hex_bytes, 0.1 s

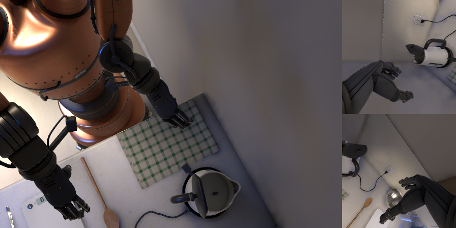R -208 646 13, 0 100 0, 44 0 -90, 81, tips 13 -10 103, 18 89 104, 3 90 105, -11 90 102. L 14 683 198, 51 85 12, -39 11 91, 53, tips 13 -7 105, 18 -72 106, 3 -73 105, -11 -74 102. Camera 1102, 0 96 27, 100 0 0

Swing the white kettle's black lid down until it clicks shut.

8008008008008008000008008008008008008008008008008008008008DE75482C8AE75B7EB545800800800800800800800800800800800800
